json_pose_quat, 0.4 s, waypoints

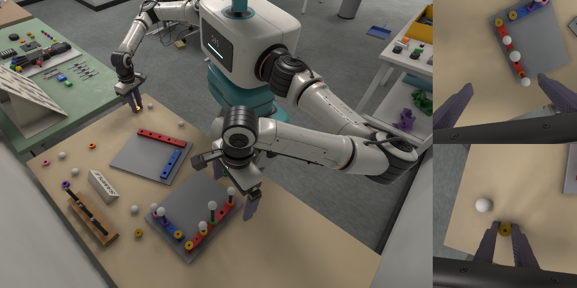R 413 -300 15, -1 0 -100, 84 55 -1, 26. L 310 400 228, 0 0 -100, 6 -100 0, 128. Base. Camera 489 645 804, -30 -56 -77, -88 47 0
{"right": {"position": [0.413, -0.300, 0.015], "rotation": [0.003, -0.475, -0.880, 0.003], "gripper": 0.026}, "left": {"position": [0.310, 0.400, 0.228], "rotation": [0.001, 1.000, 0.029, 0.001], "gripper": 0.128}, "base": [0.000, 0.000, 0.000]}

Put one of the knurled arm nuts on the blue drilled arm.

{"right": {"position": [0.413, -0.299, 0.021], "rotation": [0.003, -0.471, -0.882, 0.003], "gripper": 0.020}}
